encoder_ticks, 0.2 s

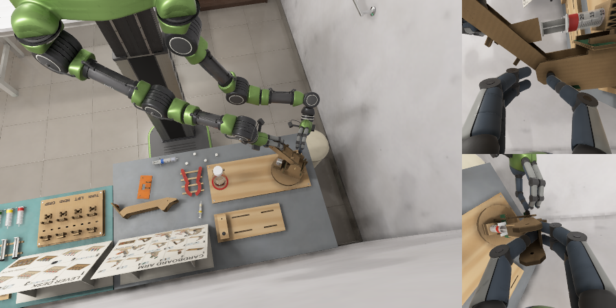R joints -60 62 36 13 -81 -10, 449 537 1069, 18 83 -52, 30 46 84, 0, tips 0 -8 145, 12 6 146, -12 6 146. L joints 73 26 68 54 -92 -106, 444 651 979, 88 -48 3, 15 21 -97, 24, tips 0 21 145, 12 -21 147, -12 -20 146. Torso joints 637. Base. Camera 852 271 2096, -36 5 -93, 17 98 -1
1366,2755,2454,2194,1121,1931,0,0,-8,145,12,6,146,-12,6,146,2883,2342,2820,2658,999,845,24,0,21,145,12,-21,147,-12,-20,146,637,0,0,2048

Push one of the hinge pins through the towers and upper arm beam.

1367,2726,2501,2195,1118,1931,0,0,16,132,12,-18,131,-12,-20,130,2883,2342,2820,2658,999,845,24,0,21,145,12,-21,147,-12,-20,146,637,0,0,2048
